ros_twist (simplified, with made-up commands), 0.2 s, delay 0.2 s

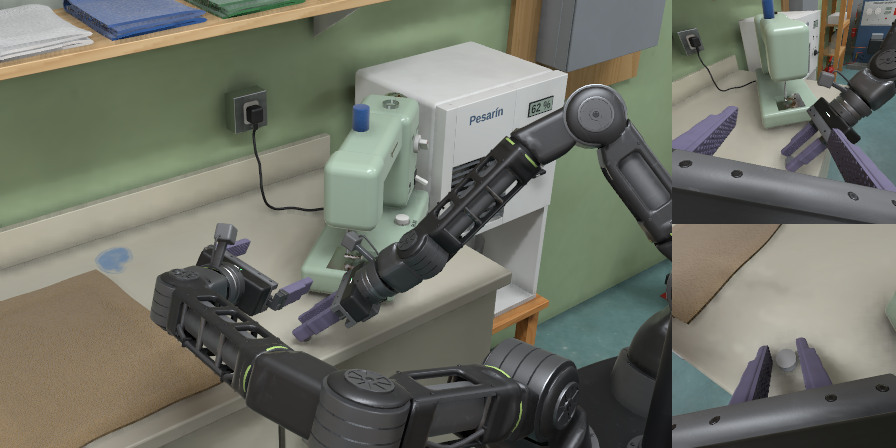R 536 214 25, 57 49 -66, 65 -76 0, 31. L 496 301 198, 44 -84 -33, -89 -36 -28, 110. Camera -505 941 935, 69 -53 -49, -60 -80 1

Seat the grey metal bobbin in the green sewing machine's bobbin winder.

right_twist: {linear: {x: 0.000, y: 0.000, z: 0.000}, angular: {x: 0.00, y: 0.00, z: 0.00}}
right_gripper: {position: 0.000}
left_twist: {linear: {x: 0.000, y: 0.000, z: 0.000}, angular: {x: 0.00, y: 0.00, z: 0.00}}
left_gripper: {position: 0.110}
